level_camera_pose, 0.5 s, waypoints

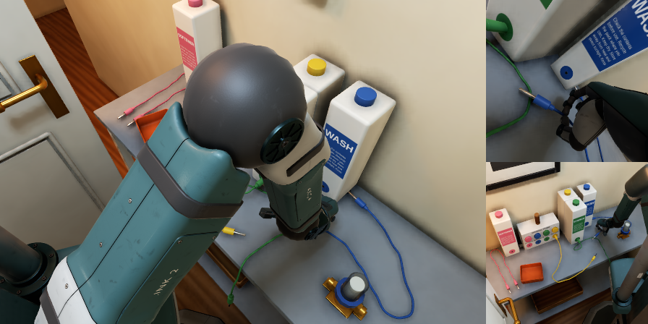R 181 726 339, 15 98 -10, 63 -1 78, 0, tips 19 36 106, 23 51 108, 6 45 63. Base. Camera 760, -1 80 60, 100 1 0
R545682335515598490563499578000t500500500i500500500m500500500 B500500500

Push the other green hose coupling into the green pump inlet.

R560684323540589479547500588000t500506497i498495496
